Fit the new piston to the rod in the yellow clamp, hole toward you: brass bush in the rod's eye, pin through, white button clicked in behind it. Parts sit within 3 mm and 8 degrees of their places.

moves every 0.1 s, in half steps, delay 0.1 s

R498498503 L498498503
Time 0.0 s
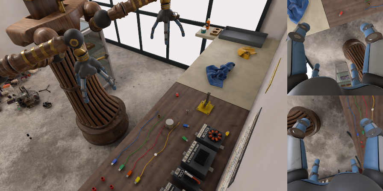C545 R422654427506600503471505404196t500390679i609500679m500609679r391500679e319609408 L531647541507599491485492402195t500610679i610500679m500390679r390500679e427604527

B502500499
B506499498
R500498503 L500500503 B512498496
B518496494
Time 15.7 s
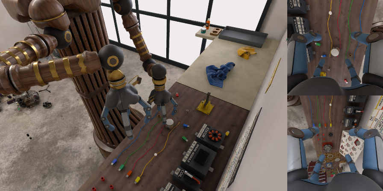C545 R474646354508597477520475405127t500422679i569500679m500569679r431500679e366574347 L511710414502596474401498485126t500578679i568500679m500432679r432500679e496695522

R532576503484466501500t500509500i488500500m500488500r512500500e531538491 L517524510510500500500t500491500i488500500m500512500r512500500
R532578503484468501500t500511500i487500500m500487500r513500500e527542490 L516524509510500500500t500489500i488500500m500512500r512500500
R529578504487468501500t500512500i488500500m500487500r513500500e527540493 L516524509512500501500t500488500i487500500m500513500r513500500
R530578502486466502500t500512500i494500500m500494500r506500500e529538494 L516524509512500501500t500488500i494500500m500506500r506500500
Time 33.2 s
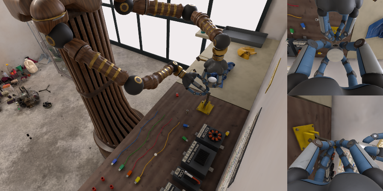C545 R589714463574537444482431430012t500484678i515500679m500516678r484499678e473656426 L594690459502600501480499598046t500533678i533501678m500467678r466500678e568617560

R497500498494500491500
R496500495493500493500
R496500495493500493500
R498500496491500489500i490500494m500489494
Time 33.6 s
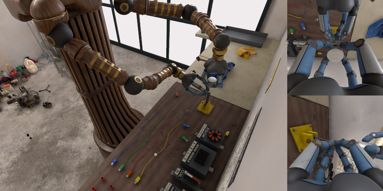C545 R589715462576531443478429433012t500484678i515499679m500516678r484499678e472658427 L594690459502600501480499598046t500533678i533501678m500467678r466500678e568617560

R498504499487500481500
R500506500483500476500e506510544
R500508500482500474500
R498508499482500474500
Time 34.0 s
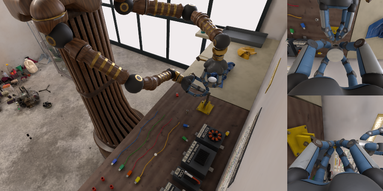C545 R590716462579513440467426441012t500484678i516499678m500516678r484499678e472660432 L594690459502600501480499598046t500533678i533501678m500467678r466500678e568617560

R500508497485500479500
R497506498488500486500
R497502498 Lt500486493i483500492m498517492
R500498497500500500500i489500494r511500495
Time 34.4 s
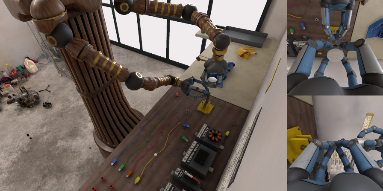C545 R590717462580496440457426449012t500484678i516499679m501516678r484499678e472663441 L594690459502600501480499598046t500533678i533500678m500467678r466500678e568617559

hold
hold
Rt500504498i494500497m499494497r505500497
Rt500499500i499500500m500499500r500500499
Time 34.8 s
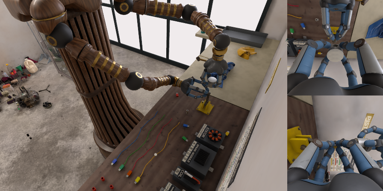C545 R590717462580496440457426448012t500484678i516499679m501516678r484500678e472663442 L594690459502600501480499598046t500533678i532500678m500467678r466500678e568617559

Ri501500500m500501500r499500500
Rt500499500i501500500m500501500r498500501
Rt500498499i502500499m500502499r497500500
Rt500497499i502500499m500502499r496500500
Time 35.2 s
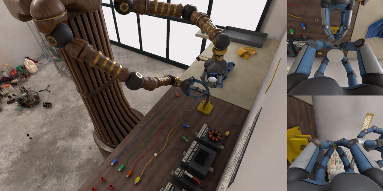C545 R590717462580496440457426448016t500483678i518499679m501518679r484500677e472663442 L594690459502600501480499598046t500533678i532500678m500467678r466500678e568617559

R498498499t500497500i504500500m500503500r494500501
Ri503500500
Ri501500500r494500502
hold
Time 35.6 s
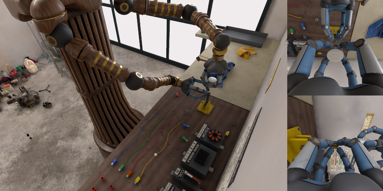C545 R590717462580496440458426448022t500480678i522499679m501521678r481500677e472663442 L594690459502600501480499598046t500533678i532500678m500467678r466500678e568617559

R493498503t500499500i501500500
R487498508t500499501m499501500r500500501
R479496509t500498500
R473490510502500501500t500499500e489512487
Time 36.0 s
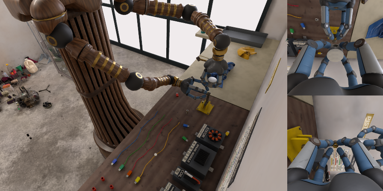C545 R589717463580497440458426448024t500478678i522499678m500522679r477500679e472663441 L594690459502600501480499598046t500533678i532500678m500467678r466500678e568617559

R474484501t500499500i500501500m500501500e485514477
R479476488503500502500 Li483502492m500518492
R490474480
R500484483502500501500
